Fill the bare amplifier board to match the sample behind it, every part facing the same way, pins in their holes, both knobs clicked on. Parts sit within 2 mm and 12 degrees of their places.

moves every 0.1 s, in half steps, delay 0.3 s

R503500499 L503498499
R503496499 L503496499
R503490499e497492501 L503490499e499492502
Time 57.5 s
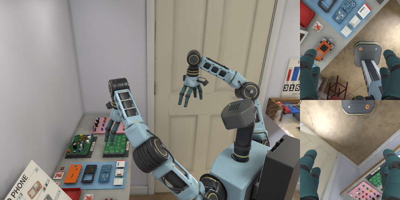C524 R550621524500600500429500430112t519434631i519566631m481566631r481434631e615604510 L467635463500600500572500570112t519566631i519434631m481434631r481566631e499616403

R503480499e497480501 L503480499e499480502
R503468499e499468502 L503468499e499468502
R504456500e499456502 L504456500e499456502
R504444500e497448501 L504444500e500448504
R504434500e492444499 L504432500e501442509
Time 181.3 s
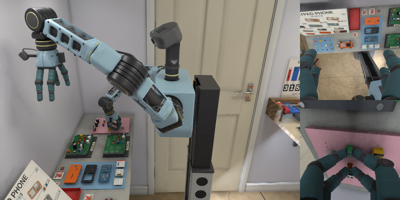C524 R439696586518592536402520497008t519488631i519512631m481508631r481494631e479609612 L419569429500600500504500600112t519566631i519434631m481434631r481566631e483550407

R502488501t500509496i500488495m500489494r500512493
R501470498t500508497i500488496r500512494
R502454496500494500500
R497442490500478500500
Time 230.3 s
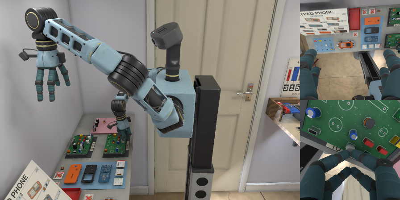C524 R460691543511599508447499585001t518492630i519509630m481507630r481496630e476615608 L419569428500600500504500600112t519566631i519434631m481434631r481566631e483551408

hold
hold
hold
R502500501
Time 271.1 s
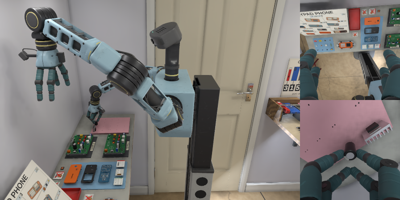C524 R401688596484598512441500419017t518484631i519517631m481507630r481495630e479609612 L419569429500600500504500600112t519566631i519434631m481434631r481566631e483550407

R573456374
R579474364e488488493
R581488360
R581498358498502499500
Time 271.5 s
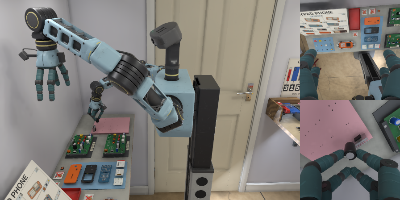C524 R409678582483598512441500419017t518484631i519517631m481507630r481495630e482606614 L419569429500600500504500600112t519566631i519434631m481434631r481566631e483550407

R581508360
R583520359
R581536360e438520440
R579550364
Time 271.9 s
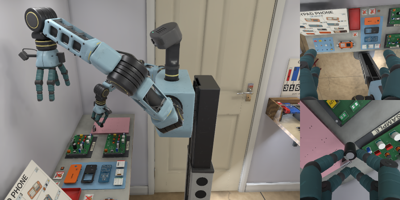C524 R421677561483598512441500420017t518484631i519517631m481507630r481495630e478605611 L419569429500600500504500600112t519566631i519434631m481434631r481566631e483550408

R570558382
R556556406
R540544439
R522528466
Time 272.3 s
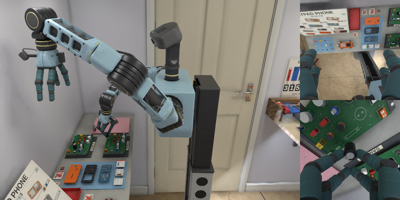C524 R432684540483598512440500420017t518484631i519517631m481507630r481495630e468609602 L419569428500600500504500600112t519566631i519434631m481434631r481566631e483550408

R512514487
hold
hold
hold
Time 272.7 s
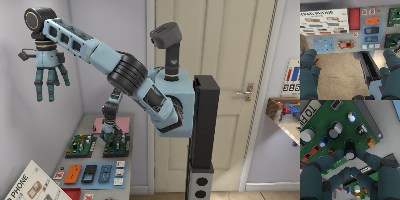C524 R437689532484598512440500420017t518484631i519517631m481507630r481495630e465613596 L419569428500600500505500600112t519566631i519434631m481434631r481566631e483550408

hold
R502500501
R502502501500502500500
hold
R502504501
R502504501
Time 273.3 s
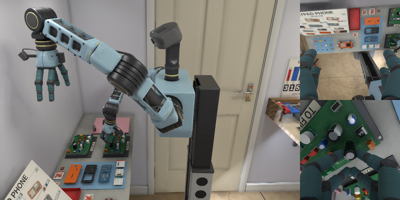C524 R437690532484598512440500420017t518484631i519517631m481507630r481495630e465613596 L419569428500600500504500600112t519566631i519434631m481434631r481566631e483550408

R502504501
R502504501
R502506501
R502506501
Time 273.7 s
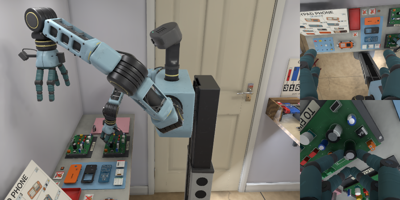C524 R437691532484598512440500420017t518484631i519517631m481507630r481495630e465614596 L419569428500600500504500600112t519566631i519434631m481434631r481566631e483550408

R502506501
R502506501
R502506501
hold
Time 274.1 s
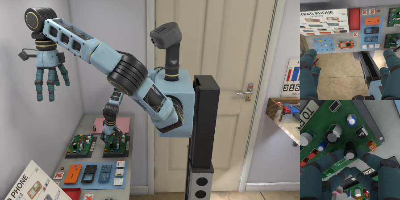C524 R437692532484598512440500420017t518484631i519517631m481507630r481495630e465614596 L419569428500600500504500600112t519566631i519434631m481434631r481566631e483550408

hold
hold
hold
hold
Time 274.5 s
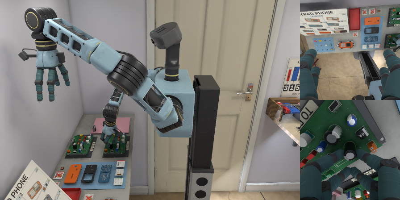C524 R437692532484598512440500420017t518484631i519517631m481507630r481495630e465615596 L419569428500600500504500600112t519566631i519434631m481434631r481566631e483550408

R502502501
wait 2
Rt500504499i500494498m500495498r500505498
R504500502t501500500i500501500m500501500r500501500
Rt500498500i500502500m500502500r500498500
Rt500496500i500504500m500504500r500496500
R502494501t500492500i500507500m500512500r500487500
R502486501r500486500
R501472503t500499500i500501500r500488500
R498462506500504500500m500505500
R486462523500512500500
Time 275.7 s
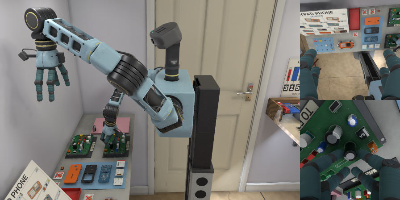C524 R437692532484598512440500420028t518478631i519522631m481514631r481488631e465614596 L419569428500600500504500600112t519566631i519434631m481434631r481566631e483550408

R472468547500524500500
R452482580500538500500
R435490607500550500500e531484541
R423496624500558500500
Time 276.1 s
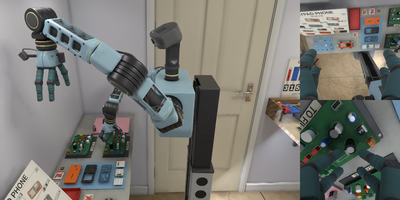C524 R435687535485598512436500423028t518478631i519522631m481521631r481479631e466612598 L419569428500600500504500600112t519566631i519434631m481434631r481566631e483550408

R418498633500562500500
R416498637500564500500
R416498637502564501500
R416498637502564501500
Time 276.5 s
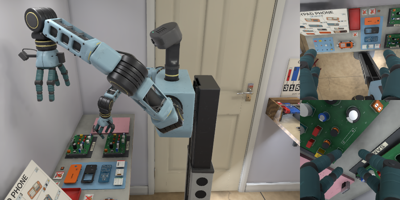C524 R426686549488598515420500441027t518479631i519522631m481521631r481479631e471610605 L419569428500600500504500600112t519566631i519434631m481434631r481566631e483550408

R420498632502562501500
R432500615502556501500e487500488
R446502590502546501500
R465512559501532503500
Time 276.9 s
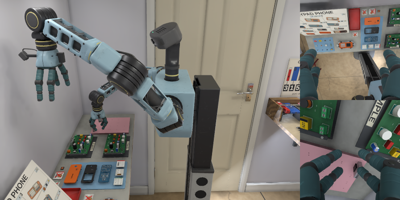C524 R413686570495598518404501471027t518479631i519522631m481521631r481479631e473610607 L419569428500600500504500600112t519566631i519434631m481434631r481566631e483550408

R481522531
R495534513
R500540504
R502536501502500501500
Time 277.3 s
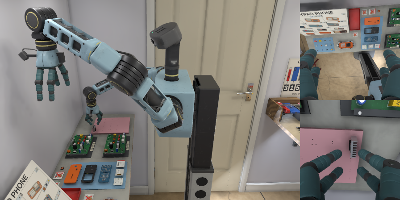C524 R404687585500598519400501496027t518479631i519522631m481521631r481479631e471611605 L419569429500600500504500600112t519566631i519434631m481434631r481566631e483550408

R501526498
hold
R503506499
hold
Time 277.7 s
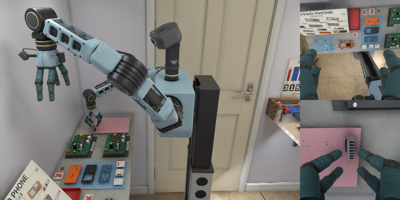C524 R404692585500598519400500497027t518479631i519522631m481521631r481479631e471613604 L419569429500600500504500600112t519566631i519434631m481434631r481566631e483550408

hold
hold
hold
hold
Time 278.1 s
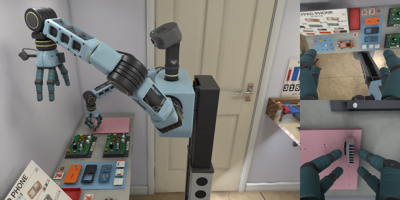C524 R404694585500598520400500497027t518479631i519522631m481521631r481479631e470614603 L419569429500600500504500600112t519566631i519434631m481434631r481566631e483550408

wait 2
Rt500505500i500495500m500495500r500505500
hold
Rt500505500i500495500
Rt500505500i500495500m500495500r500505500
Rt500505500i500495500m500495500r500505500
Rt500505500i500495500
Rt500505500i500495500m500495500r500505500
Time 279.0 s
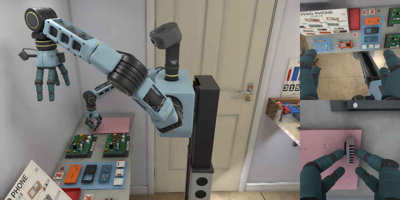C524 R404694585499598520400500497016t518484631i519517631m481516631r481484631e470614603 L419569429500600500504500600112t519566631i519434631m481434631r481566631e483550408

Rt501500500i500499500m500495500r500505500
Rt500499500
Ri500500499m500495500r500505500
Rm500495500r500505500
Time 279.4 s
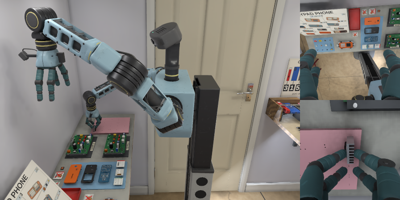C524 R404694585499598520400500497009t519488632i519514632m481511631r481489631e470614603 L419569429500600500504500600112t519566631i519434631m481434631r481566631e483550408

Rt500501499i500498499m500497500r500503500
Rt500505498i500493498m500496498r500504498
Rt500508497i500487496m500491495r500509495
R503494499t500510496i500484494m500487493r500513493
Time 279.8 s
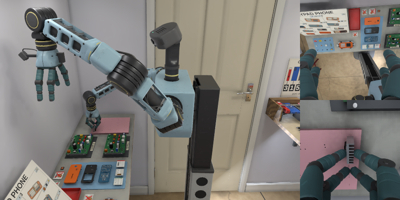C524 R404694585500598520400500497011t519487631i519514631m481507631r481493631e470614603 L419569429500600500504500600112t519566631i519434631m481434631r481566631e483550408

R503486499
R503468499
R506452496
R517438479
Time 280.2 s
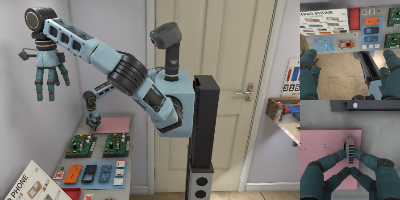C524 R404693585499598520400500497007t519489631i519512631m481506630r481494630e471614603 L419569429500600500504500600112t519566631i519434631m481434631r481566631e483550408

R533434455
R556446426e508474512
R576462399
R590478381
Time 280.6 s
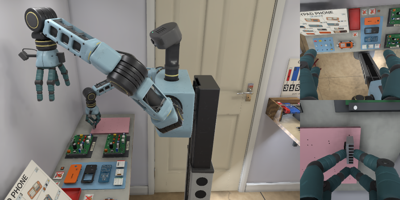C524 R406685582499598520400500497007t519489631i519512631m481506630r481494630e472611606 L419569429500600500504500600112t519566631i519434631m481434631r481566631e483550408

R596490371
R599498370
R596504371
R585516388e469514464
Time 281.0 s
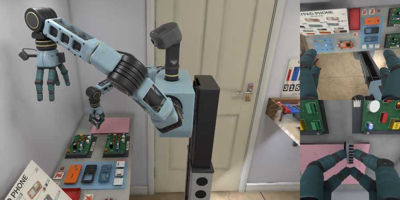C524 R417680566499598520400499496007t519489631i519512631m481506630r481494630e472608606 L419569428500600500504500600112t519566631i519434631m481434631r481566631e483551408

R569528409e470516462
R548540442
R528544468
R514538486
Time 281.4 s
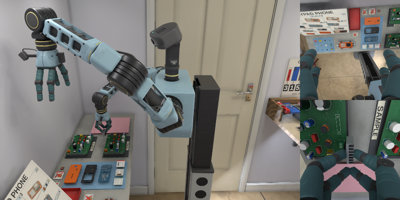C524 R430682548499598520400499497007t519489631i519512631m481506630r481494630e468610601 L419569428500600500505500600112t519566631i519434631m481434631r481566631e483550408

R506526496
R503514499
hold
hold
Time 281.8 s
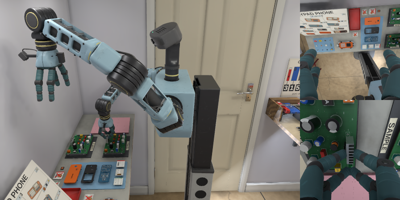C524 R433688544500598520400500497007t519489631i519512631m481506630r481494630e467613599 L419569428500600500504500600112t519566631i519434631m481434631r481566631e483550408

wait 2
R502500501
R502502501499498502500
hold
R504504502
R504504502
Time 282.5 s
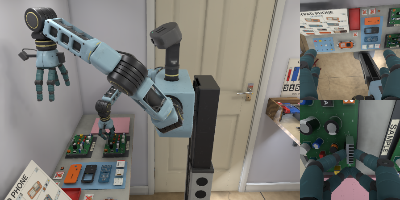C524 R433689544499598520400500497007t519489631i519512631m481506630r481494630e467614599 L419569428500600500504500600112t519566631i519434631m481434631r481566631e483550408

R502506501
hold
R503506499
hold
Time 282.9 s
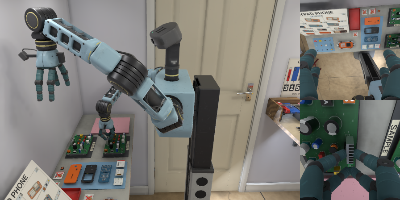C524 R433690544499598520400499496007t519489631i519512631m481506630r481494630e467614599 L419569428500600500504500600112t519566631i519434631m481434631r481566631e483550408

R502506501
R502506501
R502506501
R502504501
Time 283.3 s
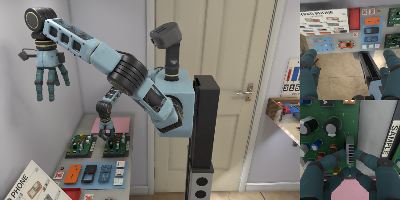C524 R433691544499598520400499496007t519489631i519512631m481506630r481494630e467615599 L419569428500600500504500600112t519566631i519434631m481434631r481566631e483550408

hold
hold
Rt500504499i500492497m500494497r500506497
Rt500499500i500499500m500501500r500501500
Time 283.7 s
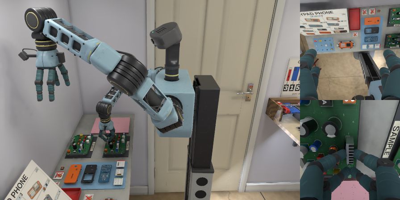C524 R433692544499598519400499496007t519489631i519512631m481506630r481494630e467615599 L419569428500600500504500600112t519566631i519434631m481434631r481566631e483550408

Rt500498500i500502500m500502500r500498500
R502498501t500496500i500504500m500504500r500496500
R502494501t500494500i500506500m500508500r500491500
R502488501t500494500m500508500r500491500
R502482501t500498500i500502500
R502476501t500501500m500504500
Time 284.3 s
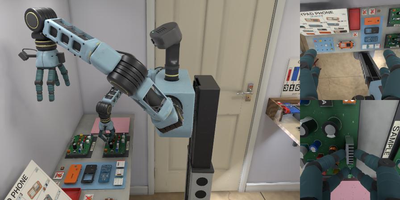C524 R433692544499598520400499496015t519484631i519515631m481510631r481490631e467615599 L419569428500600500504500600112t519566631i519434631m481434631r481566631e483550408

R502474501
R503474499
hold
hold
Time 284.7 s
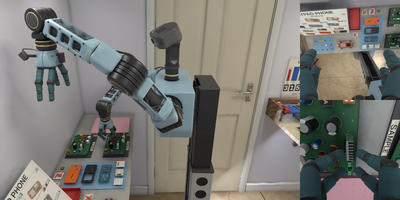C524 R433688544499598519400499496019t519483631i519518631m481517631r481484631e467614599 L419569428500600500504500600112t519566631i519434631m481434631r481566631e483550408

R502496501
hold
hold
R503498499t500487500i500512499m500513500r500487500
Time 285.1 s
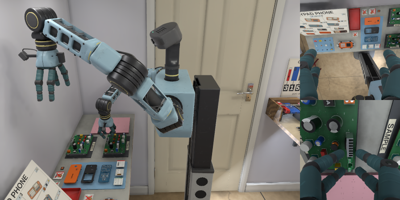C524 R433687544499598520400499496019t519483631i519518631m481517631r481484631e467613600 L419569428500600500504500600112t519566631i519434631m481434631r481566631e483550408

R504496495t500475500i500524499m500524500r500475500
R510488485t500466500i500534500m500534500r500465500
R515482474r500473500
R521470463
R525462454
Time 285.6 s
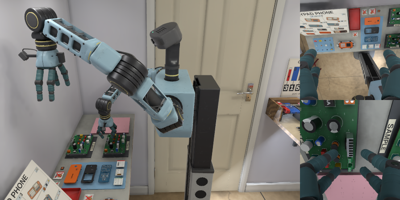C524 R434686543499598520400499496071t519455632i519542632m481542632r481458632e467613599 L419569428500600500504500600112t519566631i519434631m481434631r481566631e483550408

R528452447
R532446444e475482466
R532442442e474478463
R530440443e474474463
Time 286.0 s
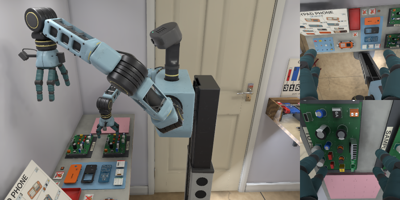C524 R437680536498598520400499496090t519447631i519553631m481552631r481448631e464612596 L419569428500600500504500600112t519566631i519434631m481434631r481566631e483550408

R532444444
R531448446
R529456451
R524466458501500498500
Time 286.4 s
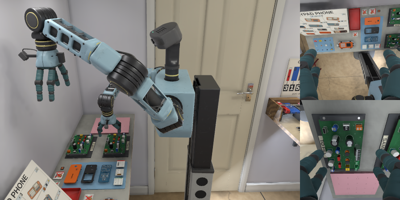C524 R441672528498598520400499496090t519447631i519553631m481553631r481447631e460608591 L419569428500600500504500600112t519566631i519434631m481434631r481566631e483551408

R517478468
R513486479
hold
hold
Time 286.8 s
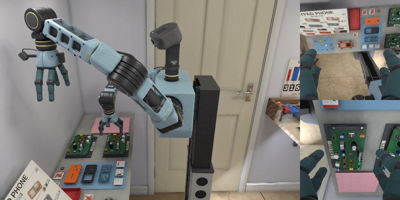C524 R445666521499598520400500496090t519447631i519553631m481553631r481447631e457606585 L419569428500600500504500600112t519566631i519434631m481434631r481566631e483551408

hold
hold
hold
hold
R503500503
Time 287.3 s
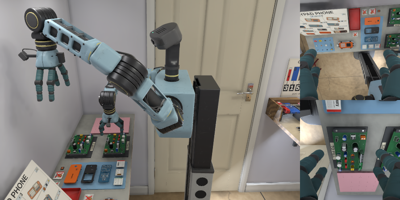C524 R446665519499598520400500496090t519447631i519553631m481553631r481447631e457606584 L419569428500600500504500600112t519566631i519434631m481434631r481566631e483551408

hold
hold
hold
hold
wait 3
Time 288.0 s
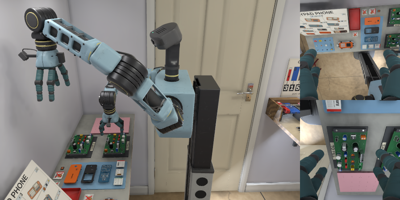C524 R446666519499598520400500496090t519447631i519553631m481553631r481447631e457606584 L419569428500600500504500600112t519566631i519434631m481434631r481566631e483551408

hold
hold
hold
hold
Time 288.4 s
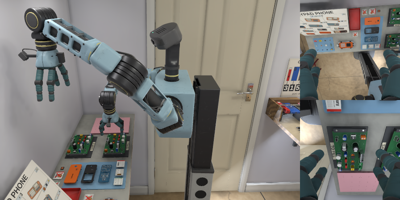C524 R446666519499598520400500496090t519447631i519553631m481553631r481447631e457606584 L419569428500600500504500600112t519566631i519434631m481434631r481566631e483551408

done
